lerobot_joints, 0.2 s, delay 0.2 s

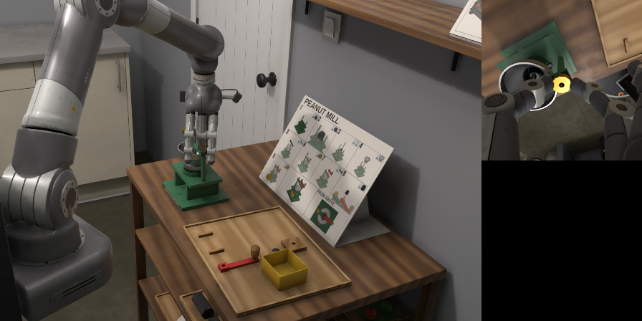R joints -33 34 -24 88 -6 74 124, 632 159 197, -1 -1 -100, -76 -65 2, 20, tips 0 -23 175, 30 94 176, 0 20 178, -30 96 176. Torso joints 759. Camera -350 -863 855, 67 60 -45, 68 -73 4
{"j1.pos": -33.0, "j2.pos": 33.6, "j3.pos": -24.4, "j4.pos": 88.0, "j5.pos": -6.1, "j6.pos": 73.6, "j7.pos": 124.5, "grip.pos": 13, "thumb_x.pos": 0.0, "thumb_y.pos": -23.0, "thumb_z.pos": 175.3, "index_x.pos": 30.3, "index_y.pos": 94.4, "index_z.pos": 175.9, "middle_x.pos": 0.0, "middle_y.pos": 20.4, "middle_z.pos": 177.6, "ring_x.pos": -30.3, "ring_y.pos": 95.6, "ring_z.pos": 176.0, "t1.pos": 759.3}

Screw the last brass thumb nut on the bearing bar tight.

{"j1.pos": -39.4, "j2.pos": 35.9, "j3.pos": -34.8, "j4.pos": 87.9, "j5.pos": 1.0, "j6.pos": 75.7, "j7.pos": 161.6, "grip.pos": 14, "thumb_x.pos": 0.0, "thumb_y.pos": -24.9, "thumb_z.pos": 175.5, "index_x.pos": 30.3, "index_y.pos": 94.1, "index_z.pos": 175.9, "middle_x.pos": 0.0, "middle_y.pos": 22.0, "middle_z.pos": 177.7, "ring_x.pos": -30.3, "ring_y.pos": 96.1, "ring_z.pos": 175.3, "t1.pos": 759.4}
